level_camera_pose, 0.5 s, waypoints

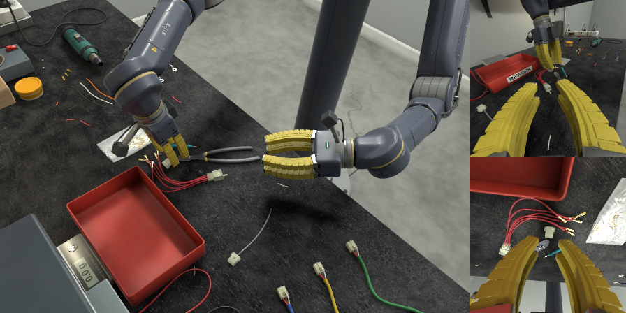R -118 682 597, 20 96 17, -65 0 76, 34. L 95 623 544, -97 22 13, 13 -3 99, 33. Camera 720, 3 76 65, 100 -4 0
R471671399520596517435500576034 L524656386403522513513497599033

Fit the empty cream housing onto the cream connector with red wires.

R472677400520596517435500576033 L524656386403522513513497599032
